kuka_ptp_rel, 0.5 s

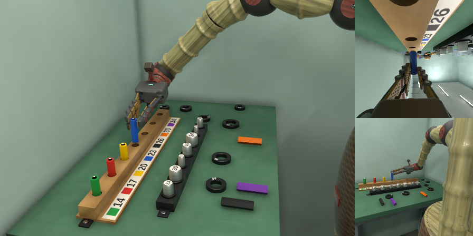R joints 19 62 12 59 68 95 44, 750 26 908, 0 98 -21, -100 0 0, 20. Torso joints 165. Camera 419 789 1268, 24 -88 -40, -97 -25 -3

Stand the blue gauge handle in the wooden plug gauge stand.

PTP_REL {A1 -0.04, A2 2.44, A3 0.15, A4 -1.60, A5 -0.44, A6 -0.68, A7 -0.56}
GRIP(14.3)
